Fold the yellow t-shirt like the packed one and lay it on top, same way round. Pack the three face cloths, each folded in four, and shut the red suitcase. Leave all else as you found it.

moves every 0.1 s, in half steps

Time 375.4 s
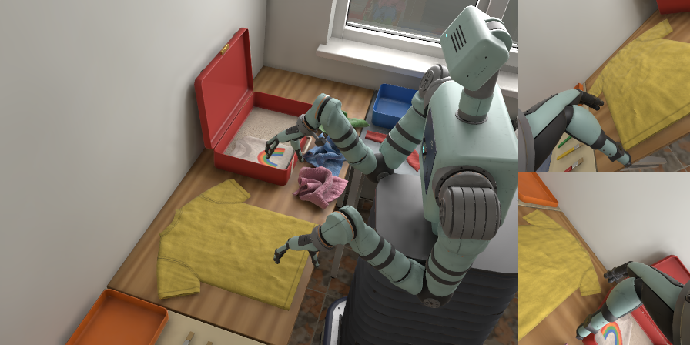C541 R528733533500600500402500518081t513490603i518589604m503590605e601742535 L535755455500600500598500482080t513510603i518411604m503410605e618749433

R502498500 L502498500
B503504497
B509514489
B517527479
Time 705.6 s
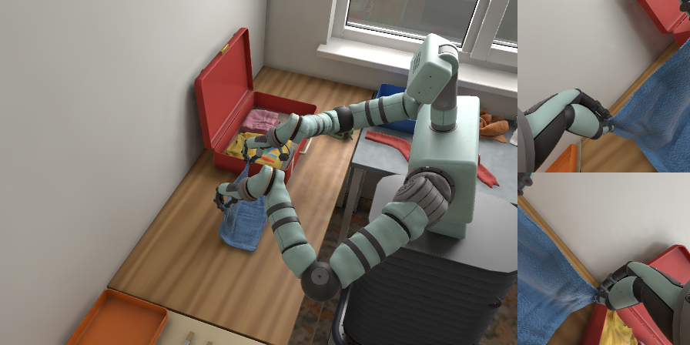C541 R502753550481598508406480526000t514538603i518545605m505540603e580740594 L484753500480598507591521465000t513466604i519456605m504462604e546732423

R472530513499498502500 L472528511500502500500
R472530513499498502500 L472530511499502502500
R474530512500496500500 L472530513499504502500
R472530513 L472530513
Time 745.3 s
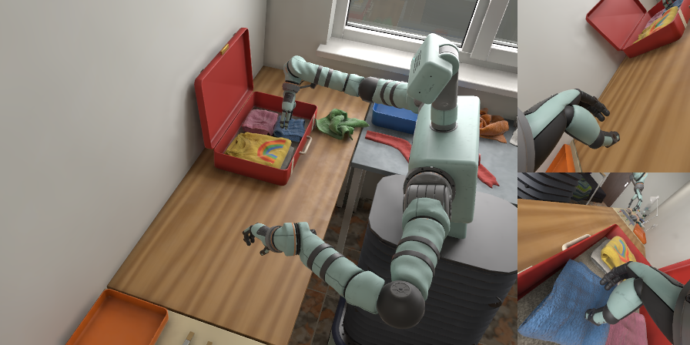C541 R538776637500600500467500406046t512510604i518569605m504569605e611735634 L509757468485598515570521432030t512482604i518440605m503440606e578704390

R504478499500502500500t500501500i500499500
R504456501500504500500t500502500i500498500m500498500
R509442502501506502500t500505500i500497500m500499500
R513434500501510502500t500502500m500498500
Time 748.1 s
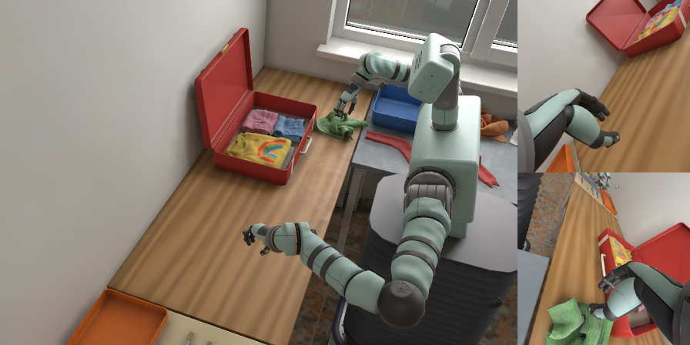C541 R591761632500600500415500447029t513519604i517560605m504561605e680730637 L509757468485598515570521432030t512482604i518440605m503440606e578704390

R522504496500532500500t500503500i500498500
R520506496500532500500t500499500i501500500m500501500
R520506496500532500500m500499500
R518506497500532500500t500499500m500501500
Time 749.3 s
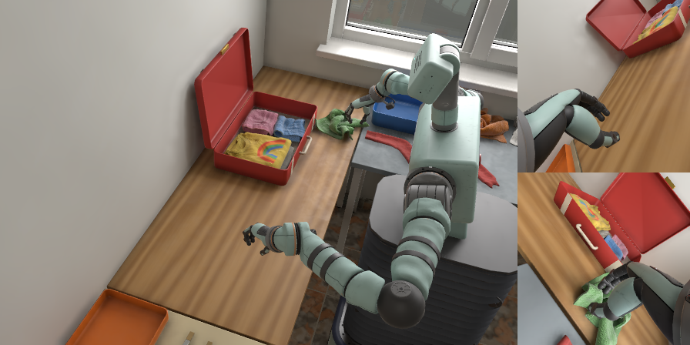C541 R602768631500600500402500519026t513520604i517559605m504559605e697737621 L509757468485598515570521432030t512482604i518440605m503440606e578704390

R515512500502532499500
R513514500502532499500
R510518499500532500500i500499500e497530478
R508518498500530500500
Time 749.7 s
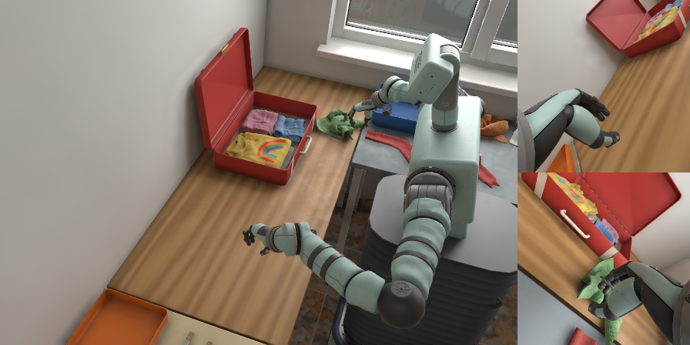C541 R604772631500600500410500543026t513520604i517559605m504559605e698742616 L509757468485598515570521432030t512482604i518440605m503440606e578704390

R504522499500524500500
R500526500500516500500
R498532499500508500500
R494536500
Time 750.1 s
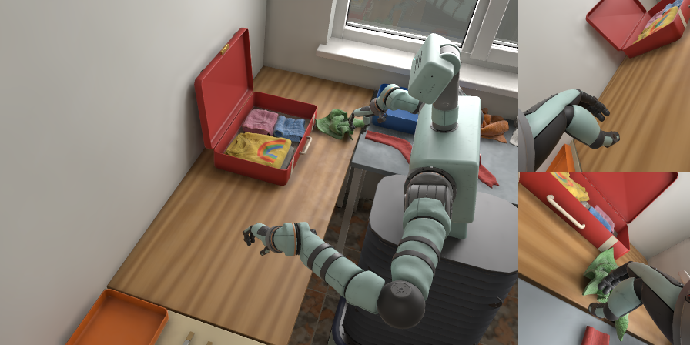C541 R604778630500600500416500555026t513520604i517558605m504558605e697748612 L509757468485598515570521432030t512482604i518440605m503440606e578704390

R485532498
R480526498
R481518499
R485512500
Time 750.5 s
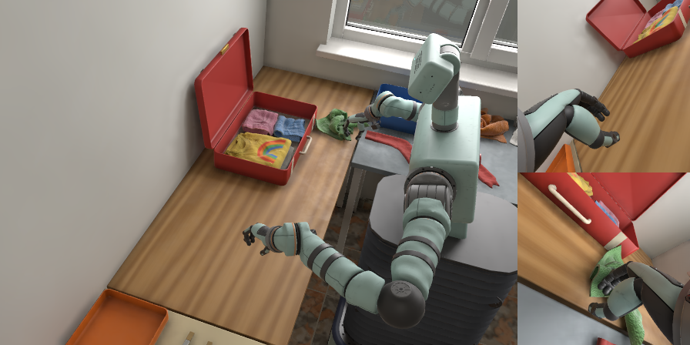C541 R600785630500600500416500555026t513520604i517558605m504558605e693753612 L509757468485598515570521432030t512482604i518440605m503440606e578704390

hold
R500500500
R502498499
hold
R502498499500502500500
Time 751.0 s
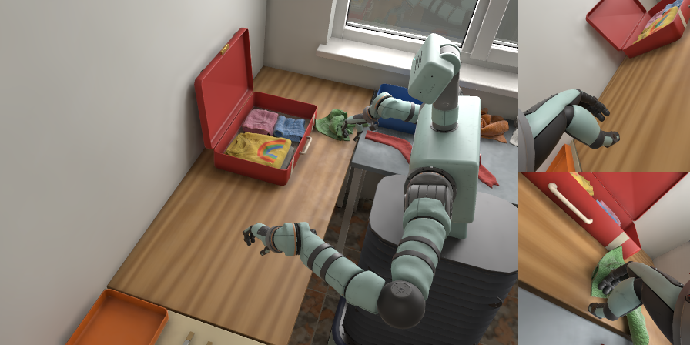C541 R599786630500600500416500555026t513520604i517558605m504558605e692753612 L509757468485598515570521432030t512482604i518440605m503440606e578704390

R499498498501506502500
R498496499503512503500
R497496497504520505500
R497498497504526505500i500501500m500501500
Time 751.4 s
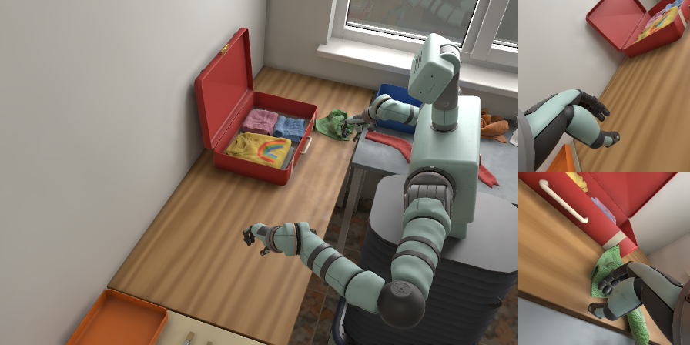C541 R599786630498600502422497562026t513520604i517558605m504558605e691757609 L509757468485598515570521432030t512482604i518440605m503440606e578704390

R499498496506528505500
R499498496506528505500
R499498496506528507500
R499498498506526507500
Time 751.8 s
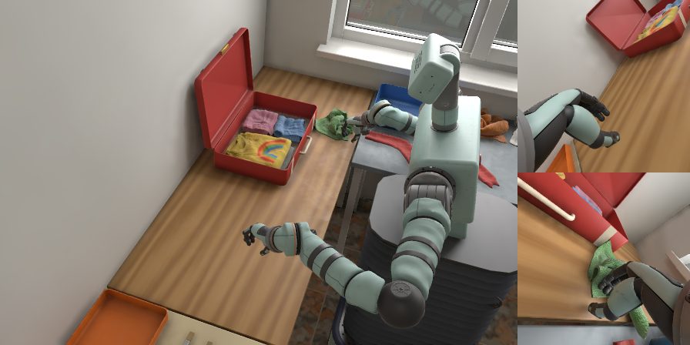C541 R598786629495600507437491578027t513520604i517559605m504559605e686764601 L509757468485598515570521432030t512482604i518440605m503440606e578704390

R500502500503516503500
R502506499
hold
hold
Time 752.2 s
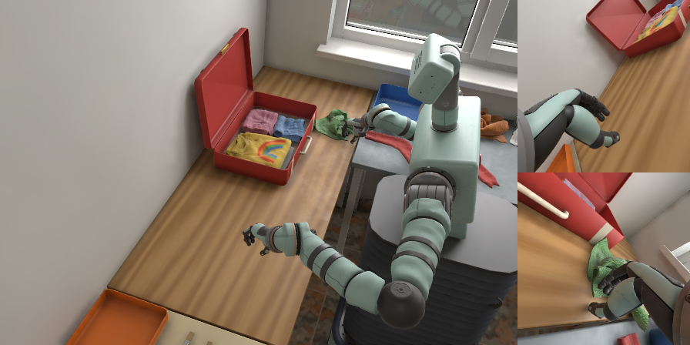C541 R598786629494599508443489582026t513521604i517559605m504559605e685767598 L509757468485598515570521432030t512482604i518440605m503440606e578704390

hold
R501500502t500501500i500499500
R501500504t500507499i500495499m500498500
R499500504t501517495i500489497m500495498
Rt502519494i500488496m500493498
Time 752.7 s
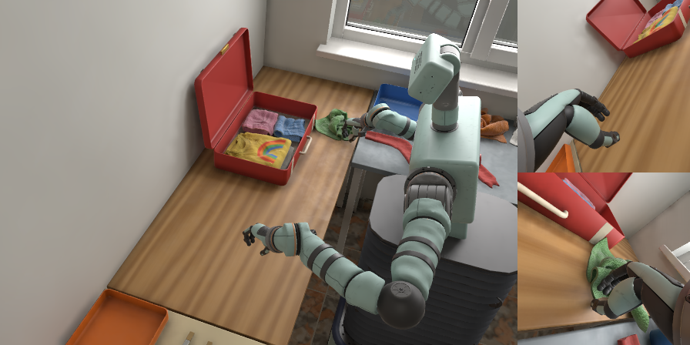C541 R597787630494599508443490582012t513530602i517552604m504556604e685767598 L509757468485598515570521432030t512482604i518440605m503440606e578704390

R501498502t503522491i500485495m500491497
R501498502t502518492i500487496m500492498
R501498502i499488496m500493498
R501498504t501511495i499489495m500495499
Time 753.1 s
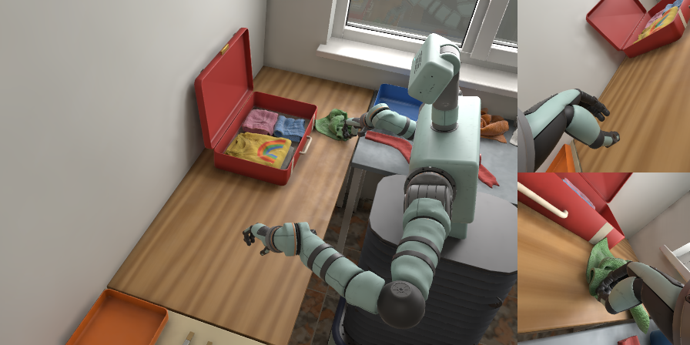C541 R597787630494599508443490582000t513543598i517547603m504547601e684767598 L509757468485598515570521432030t512482604i518440605m503440606e578704390

Rt502511495i499487494m500495499
R501498502t503512494i500486494
R499496502t503512494i499485494m500495499
Rt503512494
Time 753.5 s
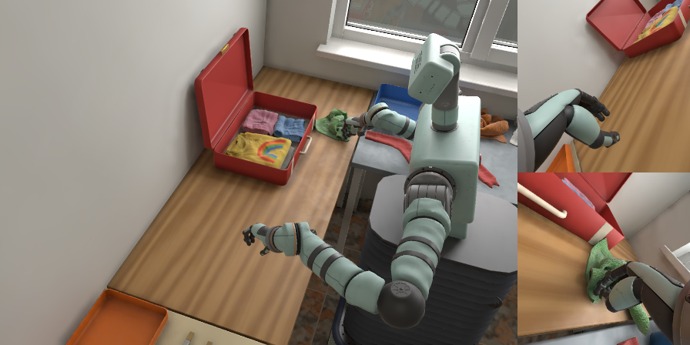C541 R597787631494599508443490582000t513547597i520539601m503545602e684767599 L509757468485598515570521432030t512482604i518440605m503440606e578704390

R501498502t502509496i496493497
Rt500485508i498508505m500503503
Rt500488508i499505504m500500503
Rt501489507i500503503m500499502
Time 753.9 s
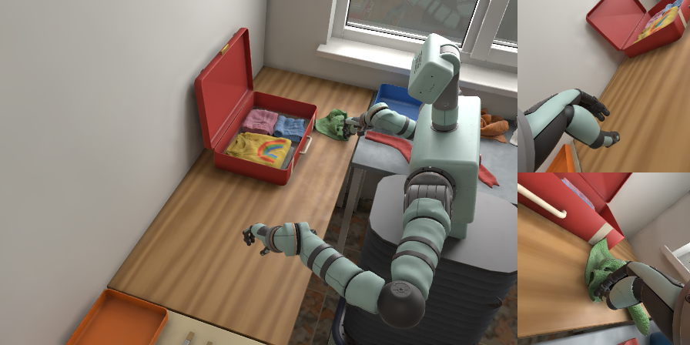C541 R597787631494599509443490582000t512546600i518542604m503545605e684767599 L509757468485598515570521432030t512482604i518440605m503440606e578704390

Rt501492505i500499501m500497501
Rt501494504m501496500
Ri499497500m501495500
Rt501495503i499496499m501494500
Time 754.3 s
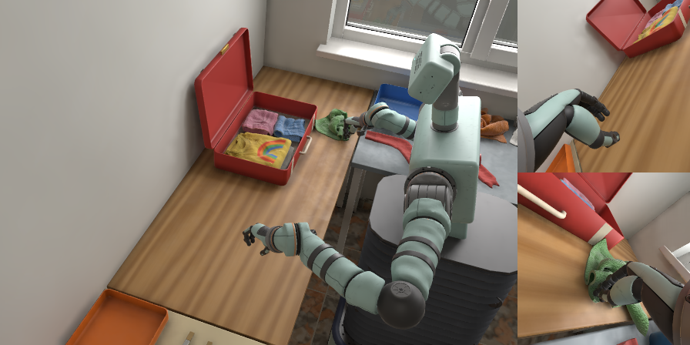C541 R597786631494599509443489582000t512545602i518542606m503543606e684767599 L509757468485598515570521432030t512482604i518440605m503440606e578704390

Rt501496503
Rt502503499i499493497m501495497
Rt503515493i498486494m501492495
Rt505526485i496477488m501487492
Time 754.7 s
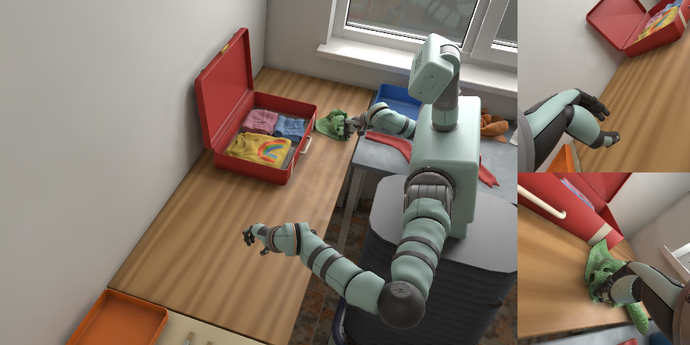C541 R597786631494599509443489582000t512546602i518542606m504542606e684767599 L509757468485598515570521432030t512482604i518440605m503440606e578704390

Rt505525485
Rt505525485
Rt505525485m501487493
hold
Ri496479488
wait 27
R503500497
R504500493498500499500
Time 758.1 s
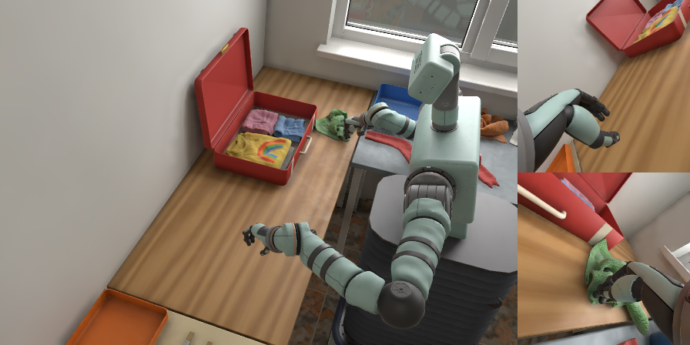C541 R597786630494599509443489582000t511548602i518539604m503540606e684767599 L509757468485598515570521432030t512482604i518440605m503440606e578704390

R503500489
R502500487497500497500
R504498484495500497500
R503498482
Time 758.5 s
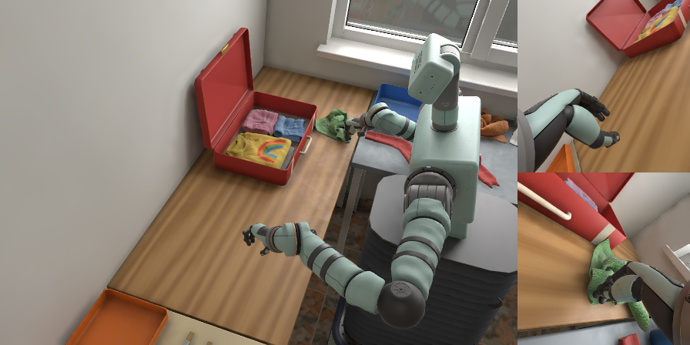C541 R597786628496600506443492582000t511548602i518539604m503540606e683768597 L509757468485598515570521432030t512482604i518440605m503440606e578704390

R504500484495500497500
R504498486
R503498489498500499500
R502498491498502499500
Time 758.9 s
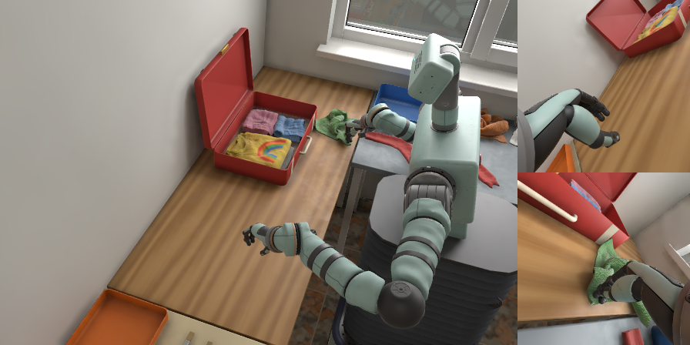C541 R597786624497600504443495582000t511548602i518539604m503540606e682769595 L509757468485598515570521432030t512482604i518440605m503440606e578704390

R503498495
hold
hold
hold
hold
R502500501
hold
R502500501
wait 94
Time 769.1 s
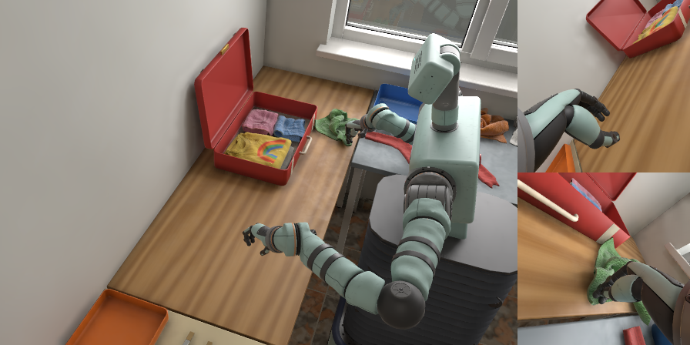C541 R598786624498600503443496582000t511548602i518538604m503539606e681770595 L509757468485598515570521432030t512482604i518440605m503440606e578704390

R501492502t505522486i497482489
R499484502500502500500t504513493i498488494m501493496
R499484504500504500500t502494501i499502500m500504500
R497488505500504500500t501489503i500503501m500502499
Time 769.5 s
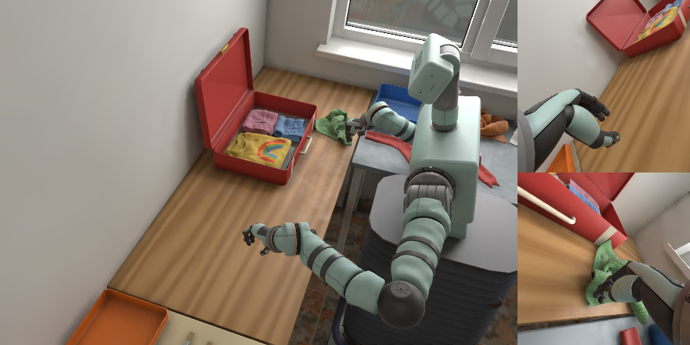C541 R597784624498600503445496583000t512548601i518539604m504541606e679771594 L509757468485598515570521432030t512482604i518440605m503440606e578704390

R497494505500504500500t502485503i501510502m500508501
R497496505t501487504i500504501m500502500
R497496505500504500500t500482503i501510502m500508500
R499496504t500485503i501506502m500503500
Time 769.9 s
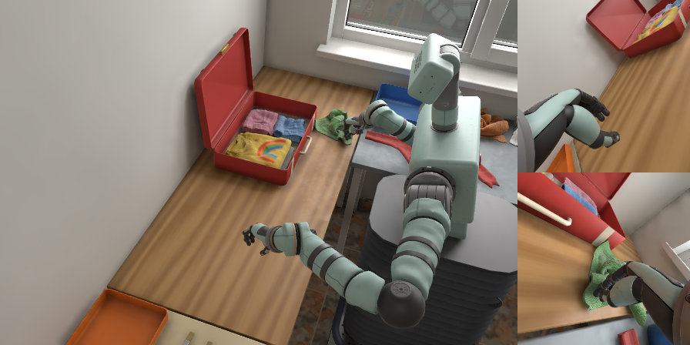C541 R596783625498600503447496585000t512546600i518541604m503544605e676772594 L509757468485598515570521432030t512482604i518440605m503440606e578704390

R499498504500504500500t499480503i502512503m500509501
R497498505500504500500t499484504i502509504m500505502
R497496505500504500500t499479504i503515504m500510502
R499498504t500488503i501507502m500503501
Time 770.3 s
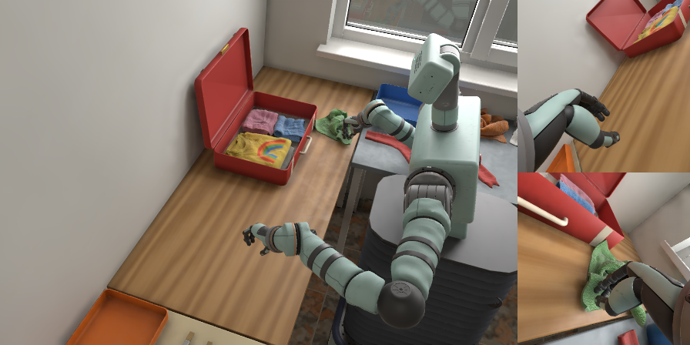C541 R595783626498600503450496586006t511531602i520550608m503550606e674773594 L509757468485598515570521432030t512482604i518440605m503440606e578704390

R499498504500504500500t501490501i500507499m500507500
R499498504t501498501i499502499m500501500
R499498504500502500500t501494501i499508499m500506500
R501498504501502502500t501490501i499511499m500509500
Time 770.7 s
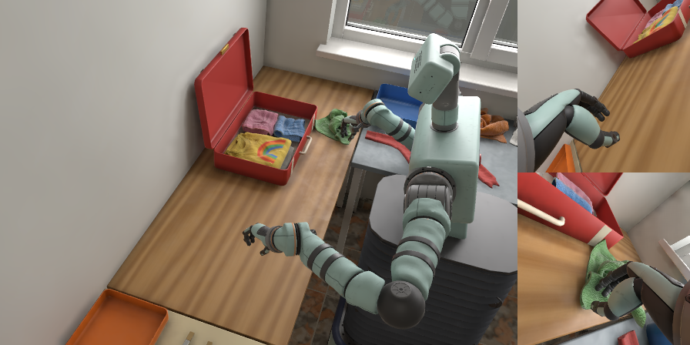C541 R595783627499600503451497587018t511524603i519554607m503555606e673774594 L509757468485598515570521432030t512482604i518440605m503440606e578704390

Ri499510499m500509499
Rt501494501i499506499
hold
hold
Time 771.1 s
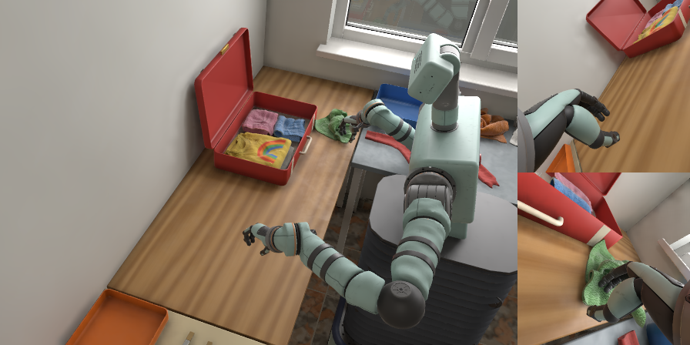C541 R595783627498600503452496588036t512515605i518563606m503563605e673774594 L509757468485598515570521432030t512482604i518440605m503440606e578704390

R497496503500504500500
R493494506500510500500
R494494508502516499500e469510495
R493496511502520501500
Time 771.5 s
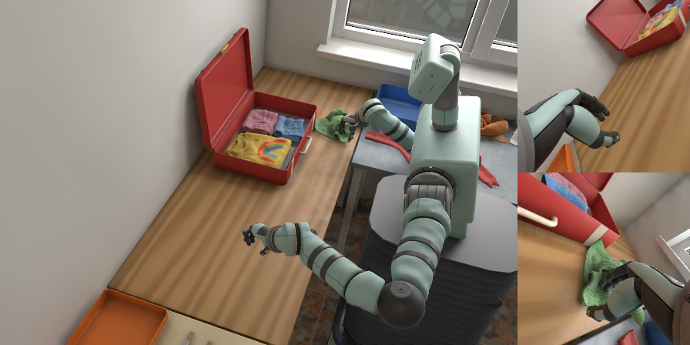C541 R594783628498600504457496590036t512515605i518563606m503564605e669775593 L509757468485598515570521432030t512482604i518440605m503440606e578704390

R502500501500500500500
hold
hold
hold
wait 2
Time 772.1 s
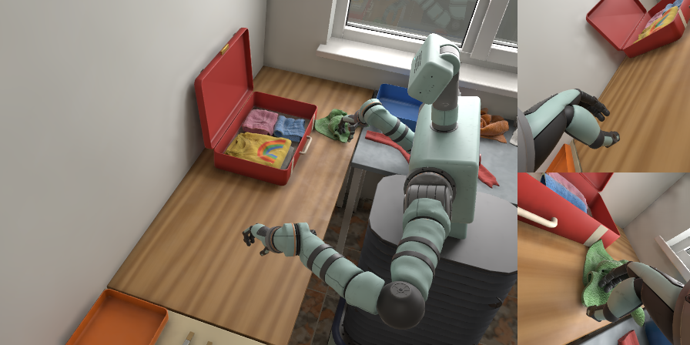C541 R594783628498600504457496590036t512515605i518563606m503564605e670775593 L509757468485598515570521432030t512482604i518440605m503440606e578704390

R502500501 L504490501
Re507486502 L504482501e497476503
Re513474502 L504476501e497464503
Re516464504 L504470499501500502500e499462502
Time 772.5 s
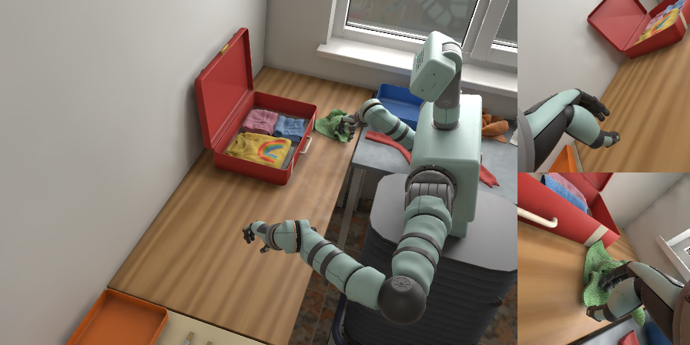C541 R594783629498600504457496590036t512515605i518563606m503564605e671772593 L509754468485598515570521432030t512482604i518440605m503440606e578699390

Re518460505 L504468499e499464502
Re518456505 L502464499e499466502
Re518454503 L502460499e500470500
Re516452504 L502458499e502472499
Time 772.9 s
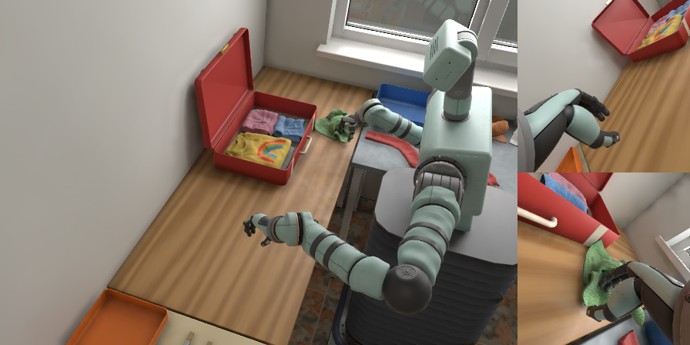C541 R594783628498600504457496590036t512515605i518563606m503564605e675763594 L509746468484598515570522432030t512482604i518440605m503440606e578691390

Re514452504 L502460499e502474499
Re511454503 L502462499e502474501
Re509458502 L502462501e501474502
Re506462500 L502466501e501476502
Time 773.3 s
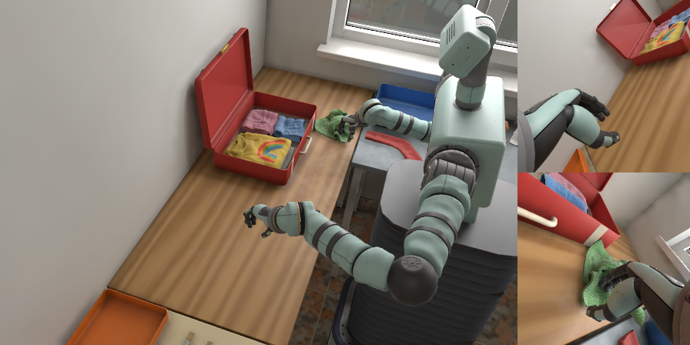C541 R594783628498600504457496590036t512515605i518563606m503564605e678753594 L509738468484598515570522432030t512482604i518440605m503440606e578684391

Re504468501 L502472499e501480502
R502496501e502476501 L502476499e501482502
Re501484502 L502482501e499486502
R500496500 L501488502499500498500e495488504
